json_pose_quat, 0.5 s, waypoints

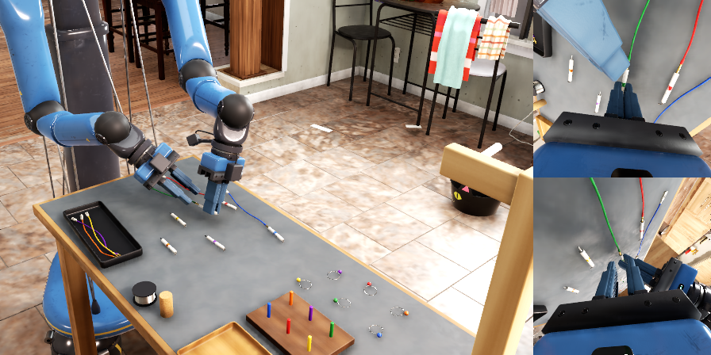R 574 -69 56, 62 47 -63, -14 85 50, 20. L 620 -42 34, 6 -34 -94, -15 93 -34, 6. Camera 1544 -678 719, -67 57 -48, 64 77 3
{"right": {"position": [0.574, -0.069, 0.056], "rotation": [0.337, 0.022, 0.902, 0.269], "gripper": 0.020}, "left": {"position": [0.620, -0.042, 0.034], "rotation": [0.015, -0.080, 0.982, -0.173], "gripper": 0.006}}

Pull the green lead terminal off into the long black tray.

{"right": {"position": [0.572, -0.059, 0.036], "rotation": [0.338, 0.022, 0.902, 0.269]}, "left": {"gripper": 0.000}}
